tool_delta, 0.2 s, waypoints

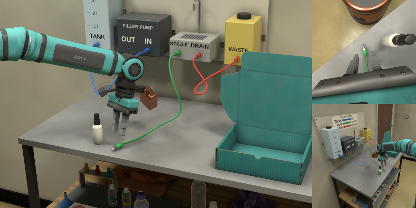R -147 740 1612, -19 96 -18, -67 0 74, 31. Base. Camera 809, -1 37 93, 100 2 0

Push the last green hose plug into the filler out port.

R495501512500502497500 B500500500
